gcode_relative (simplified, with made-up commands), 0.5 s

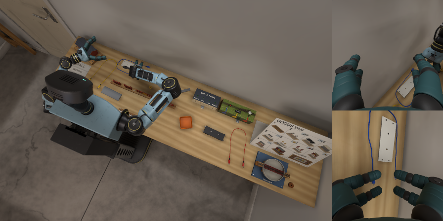R 493 4 99, 45 25 -86, 88 6 48, 21, tips 19 -18 109, 19 19 109, -19 19 109, -19 -19 109. L 447 225 303, 80 -59 -7, -58 -74 -35, 112, tips 19 66 131, 19 -66 131, -19 -66 131, -19 66 131. Base. Camera -7 -428 1294, 23 9 -97, 39 -92 1

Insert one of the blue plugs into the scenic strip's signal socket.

T1 G91 G1 X1.6 Y-4.9 Z-2.1 A-0.1 B0.4 C-0.9 S21.0
